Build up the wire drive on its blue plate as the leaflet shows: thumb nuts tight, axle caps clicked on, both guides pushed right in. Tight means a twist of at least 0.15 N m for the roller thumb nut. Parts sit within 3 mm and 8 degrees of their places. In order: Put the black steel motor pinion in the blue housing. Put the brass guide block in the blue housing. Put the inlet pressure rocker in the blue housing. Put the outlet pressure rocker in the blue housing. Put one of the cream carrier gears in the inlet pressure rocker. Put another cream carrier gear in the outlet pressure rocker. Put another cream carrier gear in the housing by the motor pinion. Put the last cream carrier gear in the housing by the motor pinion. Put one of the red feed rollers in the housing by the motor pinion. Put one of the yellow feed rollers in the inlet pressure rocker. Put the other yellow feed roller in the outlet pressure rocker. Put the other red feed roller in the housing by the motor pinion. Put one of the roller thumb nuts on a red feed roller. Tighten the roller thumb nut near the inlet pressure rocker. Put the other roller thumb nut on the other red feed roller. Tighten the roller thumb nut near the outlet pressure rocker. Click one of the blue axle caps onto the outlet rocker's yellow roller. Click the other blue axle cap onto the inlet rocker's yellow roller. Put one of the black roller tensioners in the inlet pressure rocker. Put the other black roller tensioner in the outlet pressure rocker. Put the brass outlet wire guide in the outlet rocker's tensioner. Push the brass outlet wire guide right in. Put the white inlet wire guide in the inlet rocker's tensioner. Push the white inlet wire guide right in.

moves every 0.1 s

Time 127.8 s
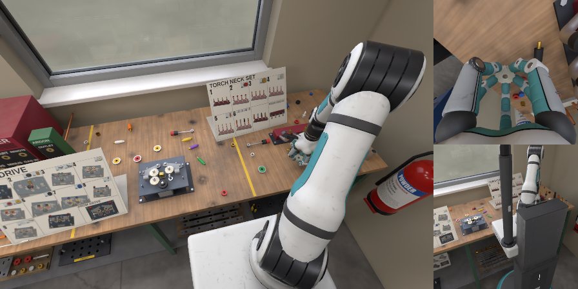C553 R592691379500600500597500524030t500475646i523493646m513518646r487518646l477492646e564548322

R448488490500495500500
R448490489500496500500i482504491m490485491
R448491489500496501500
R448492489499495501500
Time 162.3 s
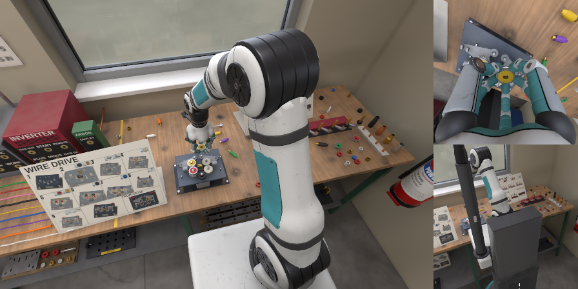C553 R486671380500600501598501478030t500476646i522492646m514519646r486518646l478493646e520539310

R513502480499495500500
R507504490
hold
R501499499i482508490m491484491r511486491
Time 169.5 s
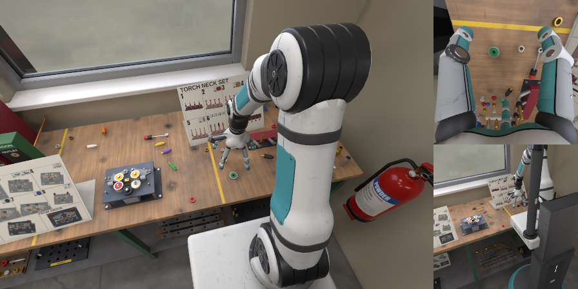C553 R519676375499600500562501579158t500410647i585472647m553573647r447573647l415472647e530537310

B500491500
hold
hold
R512500495499496500500 B500500500
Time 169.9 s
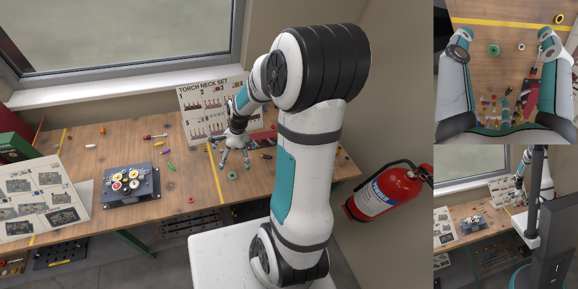C553 R521676375500600500561500579158t500410647i585472647m553573647r447573647l415472647e533536310

R526501491498492501500
R538502487497489502500
R545503484496486502500
R547504483496485502500
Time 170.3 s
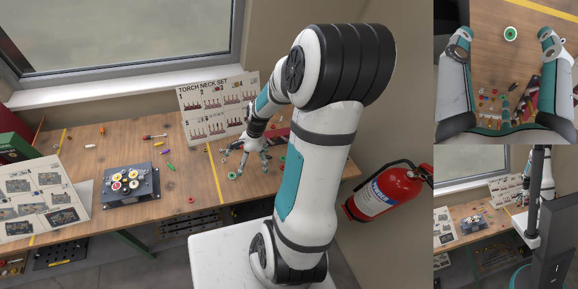C553 R537678369497600494545506589158t500410647i585472647m553573647r447573647l415472647e538536309

R548504485496485502500
R550504489496484502500
R551504494496484502500
R552504500496485502500
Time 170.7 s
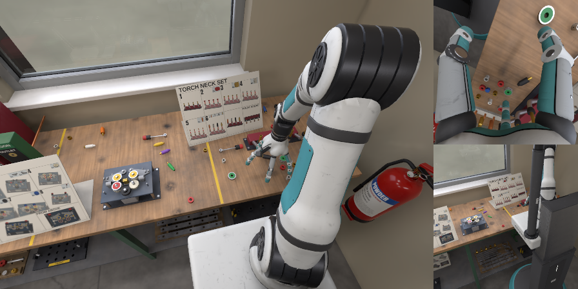C553 R559680365495599488522513597158t500410647i585472647m553573647r447573647l415472647e547537311

R552504505496485502500
R550504510496484503500
R549504514497484503500
R548503518497485503500
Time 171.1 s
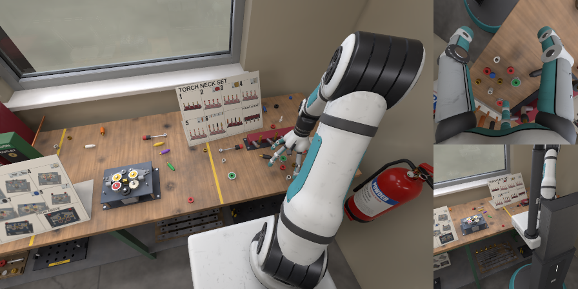C553 R578681369493598482501518598158t500410647i585472647m553573647r447573647l415472647e558543318

R547503520497485503500
R546504521497485504500
R545506521497485504500
R544509520497485504500
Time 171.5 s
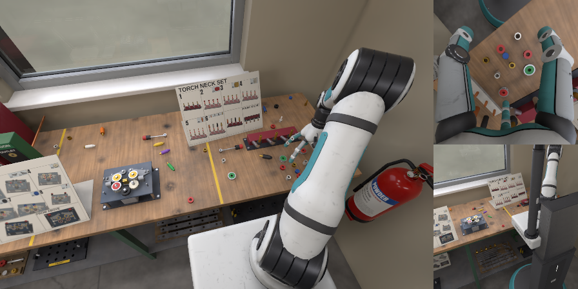C553 R599684378491596475476522595158t500410647i585472647m553573647r447573647l415472647e569554327

R540512518497487504500
R526516512498491503500
R512518505500495501500
R502511501
